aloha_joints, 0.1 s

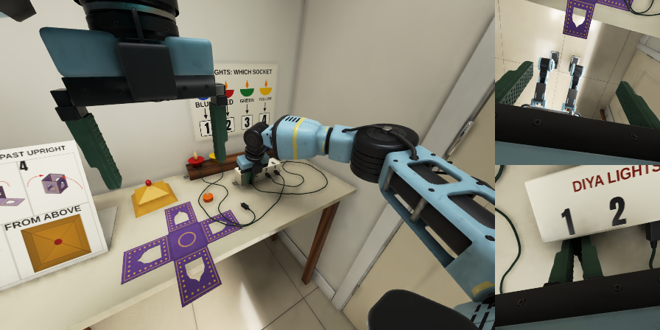R joints -45 144 72 66 95 -70 29, 705 -313 818, 25 0 -97, -1 -100 0, 12. L joints 160 2 -81 75 123 -107 80, 429 -48 1104, 0 0 -100, 0 -100 0, 110. Torso joints 277. Base. Camera 232 -44 1202, 76 -42 -50, -48 -88 0
[2.794, 0.032, -1.419, 1.301, 2.139, -1.865, 1.402, 1.00, -0.782, 2.508, 1.252, 1.146, 1.666, -1.215, 0.514, 0.11, 0.277, 0.000, 0.000, 0.000]

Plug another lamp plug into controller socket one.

[2.794, 0.033, -1.419, 1.303, 2.139, -1.865, 1.404, 1.00, -0.781, 2.507, 1.251, 1.152, 1.664, -1.214, 0.519, 0.31, 0.277, 0.000, 0.000, 0.000]
